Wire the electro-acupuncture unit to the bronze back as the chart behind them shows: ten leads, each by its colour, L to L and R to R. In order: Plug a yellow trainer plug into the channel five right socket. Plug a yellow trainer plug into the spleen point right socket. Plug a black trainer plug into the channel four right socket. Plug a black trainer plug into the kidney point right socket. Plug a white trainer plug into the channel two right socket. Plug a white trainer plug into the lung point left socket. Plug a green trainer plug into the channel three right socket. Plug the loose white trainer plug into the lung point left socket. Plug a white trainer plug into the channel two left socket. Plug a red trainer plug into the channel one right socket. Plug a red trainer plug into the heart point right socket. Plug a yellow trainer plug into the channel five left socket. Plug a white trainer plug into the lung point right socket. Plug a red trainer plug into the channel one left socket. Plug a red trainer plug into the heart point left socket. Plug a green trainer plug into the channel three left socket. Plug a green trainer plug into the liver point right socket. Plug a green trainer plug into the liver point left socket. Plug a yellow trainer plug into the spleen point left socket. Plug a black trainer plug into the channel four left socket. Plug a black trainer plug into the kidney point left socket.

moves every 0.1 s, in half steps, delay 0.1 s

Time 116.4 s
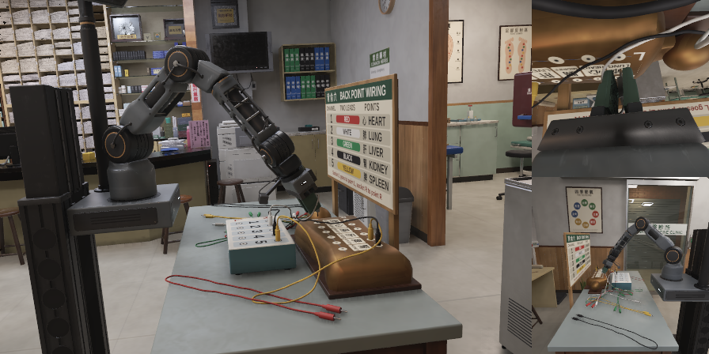C510 R531569523547587516467500594011e450469539

R496520498
R499522498
R500516500
R500514500
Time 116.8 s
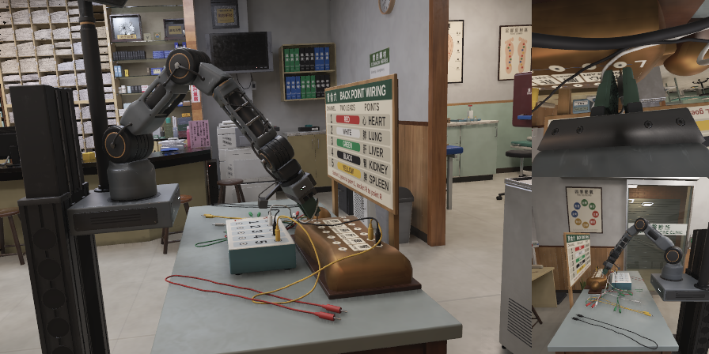C510 R530572523547587517466500594011e451470539

R500514500
R500510500
hold
hold
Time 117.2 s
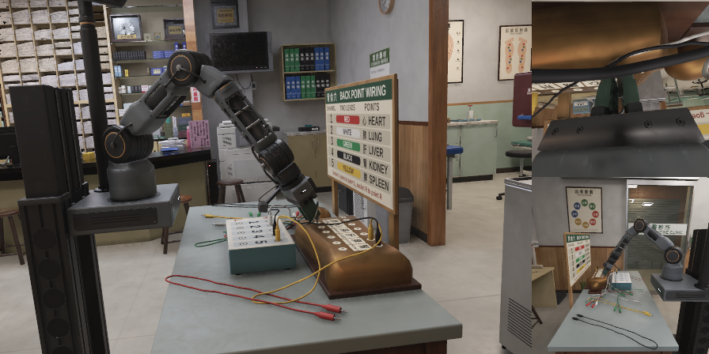C510 R530574523547587517466500594011e452471538

hold
R500514500
R500524500
R500526500
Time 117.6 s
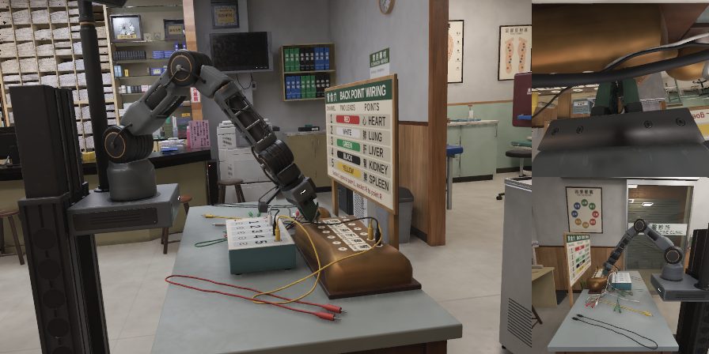C510 R530575523547586517467500594011e452472538

R500530500
R500530500
R500526500
R500516500
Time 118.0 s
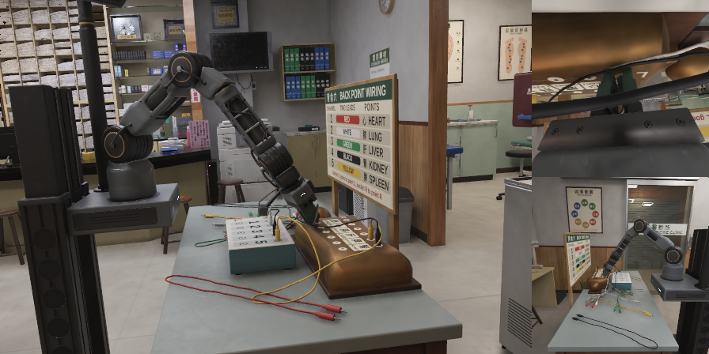C510 R530576523548586516466501594011e453473538

R500506500
R500504500
hold
hold
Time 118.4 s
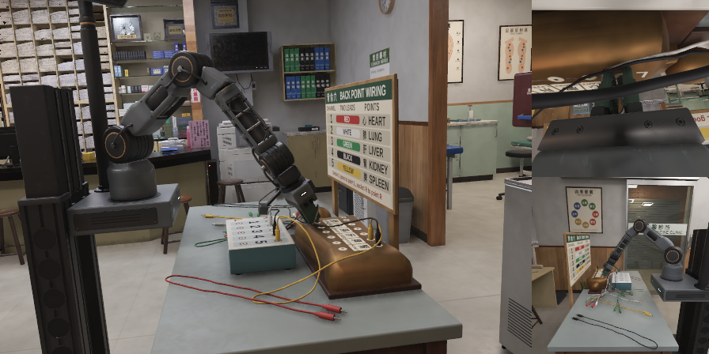C510 R530576523547587516466501594011e453472538

R500502500
R500502500503500500510
R500500500503500500506
hold
hold
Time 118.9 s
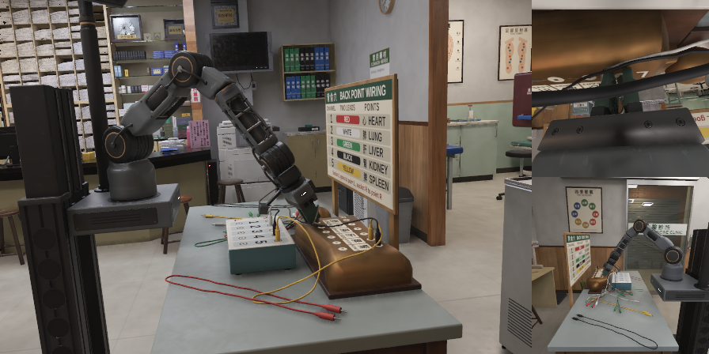C510 R530576523546587517466500594012e453472538

hold
hold
hold
R502492499
